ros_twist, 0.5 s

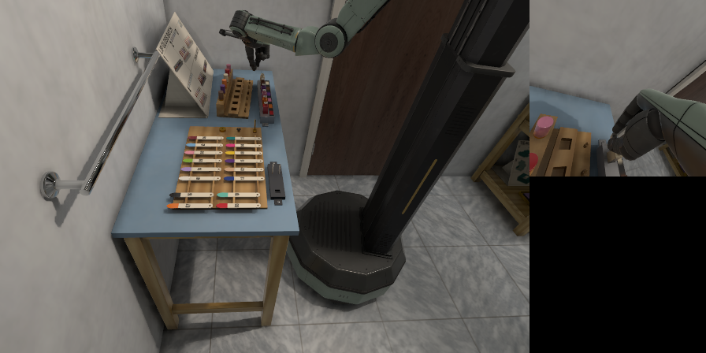R 568 -316 867, -4 -15 -99, -31 -94 15, 2, tips 20 40 149, 22 70 150, 8 53 88, -14 48 78. Base. Camera 328 937 1415, 9 -71 -69, -98 -18 6

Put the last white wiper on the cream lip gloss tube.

twist: {linear: {x: -0.056, y: 0.030, z: -0.015}, angular: {x: -0.33, y: 0.11, z: -0.08}}
gripper: {position: 0.001}
thumb: {thumb_x: 0.000, thumb_y: 0.000, thumb_z: 0.000}
index: {index_x: 0.000, index_y: 0.000, index_z: 0.000}
middle: {middle_x: 0.000, middle_y: 0.000, middle_z: 0.000}
ring: {ring_x: 0.000, ring_y: 0.000, ring_z: 0.000}
cmd_vel: {linear: {x: 0.000, y: 0.000}, angular: {z: 0.000}}
